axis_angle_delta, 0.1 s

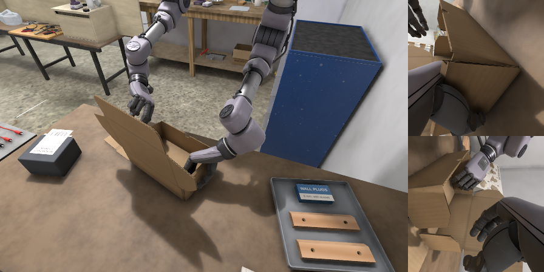R 284 -147 118, 80 -6 -59, 23 95 21, 31, tips 14 24 124, 23 70 125, 5 70 125, -11 40 66, -27 38 59. L 342 113 20, 61 -3 -79, 9 99 4, 8, tips 14 -35 123, 22 -58 123, 5 -59 125, -12 -58 121, -31 -62 109. Base. Camera 660 284 561, -66 -31 -69, -43 90 1

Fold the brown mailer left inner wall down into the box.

right position: -0.1 0.0 0.0; rotation: -0.08 0.99 -0.06 0.1; gripper: 3.1; thumb: 0.0 0.0 0.0; index: 0.0 0.0 0.0; middle: 0.0 0.0 0.0; ring: 0.0 0.0 0.0; little: 0.0 0.0 -0.1
left position: -0.3 0.0 -0.3; rotation: -0.32 -0.87 -0.37 1.9; gripper: 0.0; thumb: 0.1 -0.9 -0.3; index: 0.0 -0.1 0.0; middle: 0.0 0.1 0.0; ring: 0.0 0.2 -0.1; little: -0.2 0.0 0.0
base: 0.0 0.0 0.0
